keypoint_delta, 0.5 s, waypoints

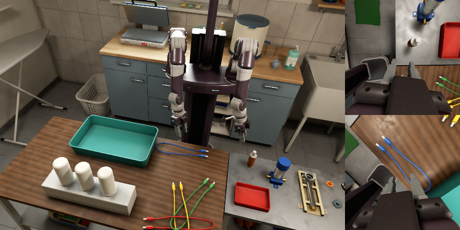R 84 1017 1004, 18 97 -19, -70 0 -71, 42. L 420 983 941, 29 95 -13, -41 0 -91, 34. Base. Camera 1148, 2 66 75, 100 -3 0

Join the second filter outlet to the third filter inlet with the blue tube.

R610504454504497521544498507 L501500499500501500500501500
